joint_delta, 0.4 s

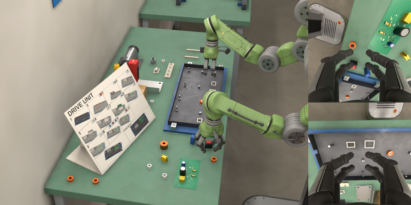R joints 20 -5 45 74 117 153 5, 471 -340 119, 0 1 -100, -2 100 1, 27, tips 18 -21 147, 18 22 147, -18 21 146, -18 -21 146. L joints -2 -24 45 90 134 137 -26, 418 158 78, 5 -11 -99, 93 37 1, 29, tips 18 22 146, 18 -23 147, -18 -23 147, -18 23 147. Torso joints 814. Base. Camera 356 1403 1246, 18 -77 -61, -98 -21 -2

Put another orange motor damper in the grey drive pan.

R500501499500501499501501t501500500i500501500m500500500r500500500 L476478456557533458630499t500499500i500500500m500500500r500500500 B500500500
